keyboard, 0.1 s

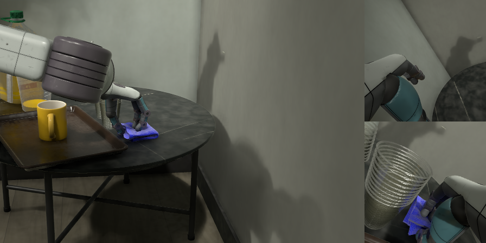R -140 572 1531, 17 98 9, 88 -19 44, 28, tips 22 32 153, 30 81 155, 6 81 154. L -423 145 1779, 10 99 10, -71 14 -69, 119, tips 21 14 152, 30 -130 154, 6 -130 154. Camera 1001, 1 34 94, 100 -4 0

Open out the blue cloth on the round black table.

R> d2 k1 j1 x8 index 0 -1 0
